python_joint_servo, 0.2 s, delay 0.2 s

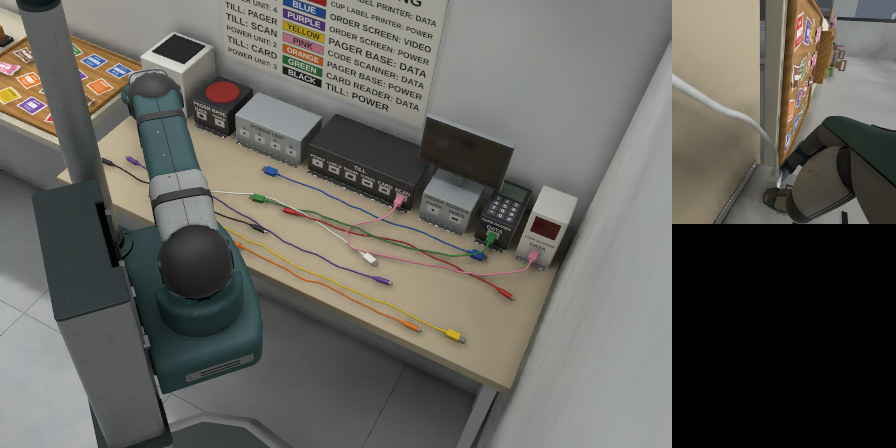R joints -86 74 61 -17 -64, 139 804 894, 58 55 -60, -67 74 2, 3, tips 15 35 124, 15 61 125, 7 45 63. Torso joints 711. Base. Camera -56 -688 2039, 31 60 -74, 92 -39 6
arm.servo_j([-1.501, 1.293, 1.058, -0.294, -1.123])
arm.gripper.move(0.003)
arm.move_thumb(0.015, 0.035, 0.124)
arm.move_index(0.015, 0.061, 0.125)
arm.move_middle(0.007, 0.045, 0.063)
torso.move(0.711)
base.move(0.000, 0.000, 0.000)

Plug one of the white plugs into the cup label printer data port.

arm.servo_j([-1.497, 1.313, 1.030, -0.290, -1.165])
arm.gripper.move(0.000)
arm.move_thumb(0.018, 0.069, 0.107)
arm.move_index(0.022, 0.027, 0.107)
arm.move_middle(0.007, 0.044, 0.064)
